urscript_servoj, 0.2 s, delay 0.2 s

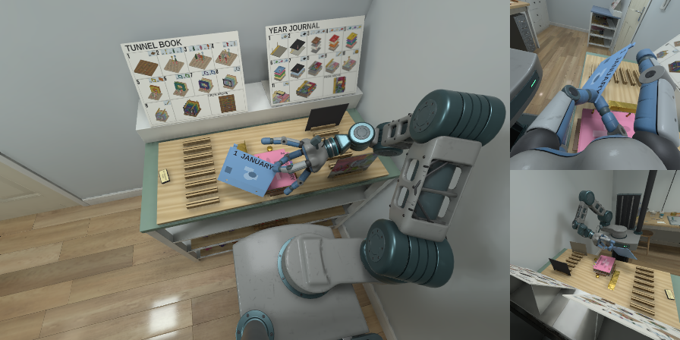R joints 98 -75 39 118 -77 30 48, 350 18 172, -1 93 -37, 83 -20 -51, 0, tips 0 -6 156, 98 0 156, 0 9 157, -99 0 155. Torso joints 577. Base. Head -10 58. Camera 8 151 735, 52 -9 -85, -17 -99 0
servoj([1.7180, -1.3047, 0.6871, 2.0667, -1.3363, 0.5168, 0.8304])
rq_move(255)
set_thumb([0.000, -0.006, 0.156])
set_index([0.098, 0.000, 0.156])
set_middle([0.000, 0.009, 0.157])
set_ring([-0.099, 0.000, 0.155])
set_torso([0.577])
set_base([0.000, 0.000, 0.0000])
set_head([-0.1733, 1.0134])

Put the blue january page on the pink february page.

servoj([1.7961, -1.1700, 0.8023, 2.1556, -1.3591, 0.4697, 0.9223])
set_thumb([0.000, 0.019, 0.137])
set_index([0.097, 0.000, 0.156])
set_middle([0.000, -0.030, 0.123])
set_ring([-0.097, 0.000, 0.156])
